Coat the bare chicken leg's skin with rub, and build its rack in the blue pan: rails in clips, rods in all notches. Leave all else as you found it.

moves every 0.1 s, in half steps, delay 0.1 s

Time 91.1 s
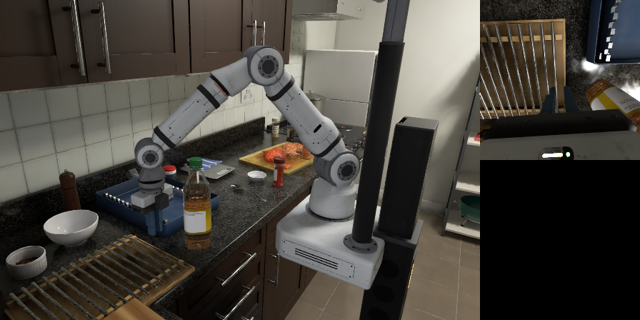C519 R442628457500600500556500583015e513514479

hold
hold
R500498500
hold
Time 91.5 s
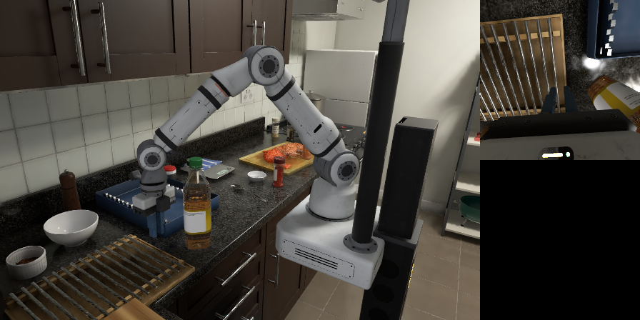C519 R443629456500600500558500581015e514514479

hold
hold
hold
hold
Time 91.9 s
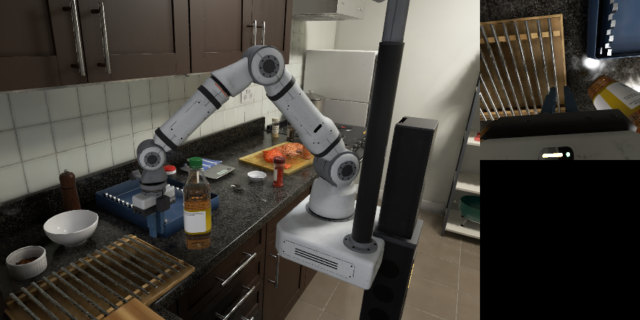C519 R443629456500600500558500581015e514514479

hold
hold
hold
hold
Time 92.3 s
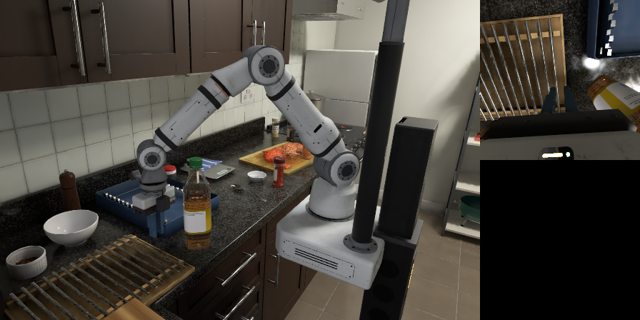C519 R443629456500600500558500581015e514514479

hold
hold
hold
hold
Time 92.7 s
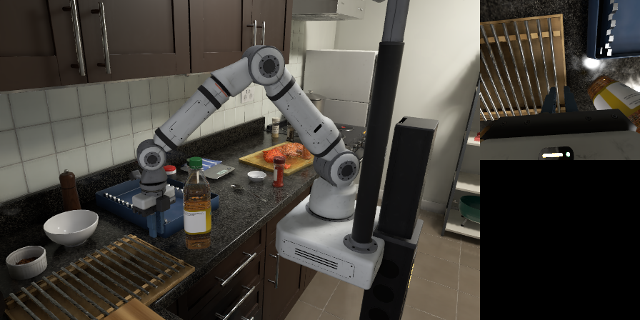C519 R443629456500600500558500581015e514514479

hold
hold
hold
hold
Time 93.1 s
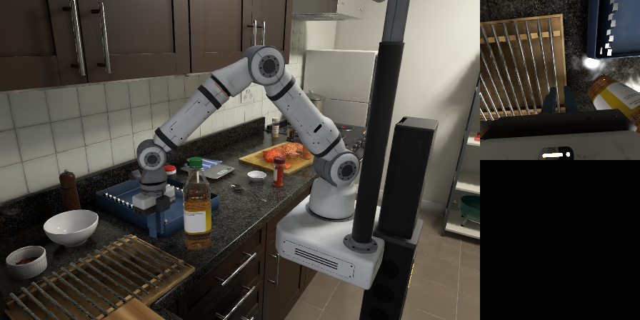C519 R443629456500600500558500581015e514514479

hold
hold
hold
hold
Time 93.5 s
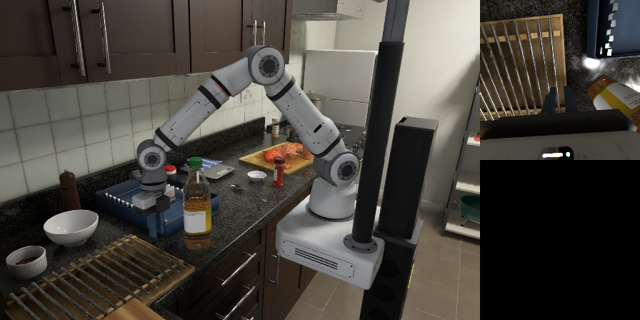C519 R443629456500600500558500581015e514514479

hold
R489520493
R482542489
R484550490
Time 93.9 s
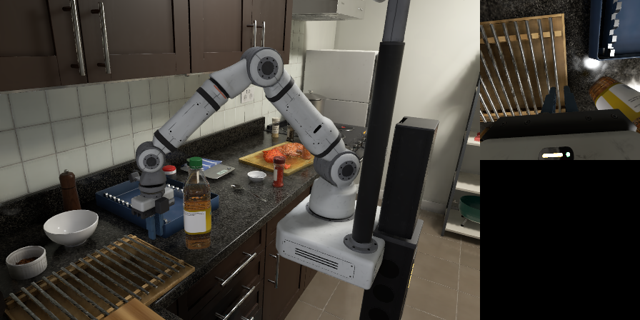C519 R441633455500600500558500581015e511517477

R495542497
R500536500
R501532502
R500528500
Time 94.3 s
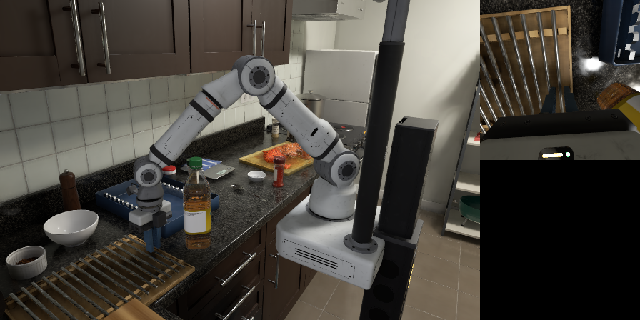C519 R440641455500600500558500581015e507520476

R500520500
hold
hold
hold
